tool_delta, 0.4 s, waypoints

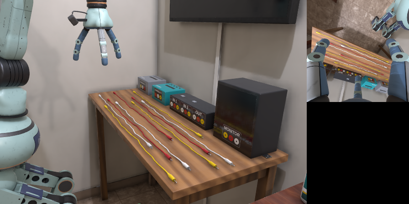R -172 119 818, 0 100 0, -36 0 93, 142, tips 0 -82 147, 71 41 147, -71 41 147. Base. Camera 436, 0 31 95, 100 -1 0

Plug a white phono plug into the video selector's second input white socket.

R496497502500500506491t500512500i490494500m510494500
